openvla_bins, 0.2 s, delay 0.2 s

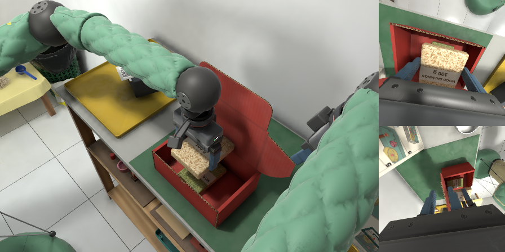R 225 52 601, -23 41 88, -73 53 -44, 30. L 18 62 747, 0 63 77, -69 -56 46, 99. Base. Camera 750, -1 -64 -77

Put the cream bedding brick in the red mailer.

128 128 128 128 128 128 70 127 137 137 126 129 127 208 128 128 128
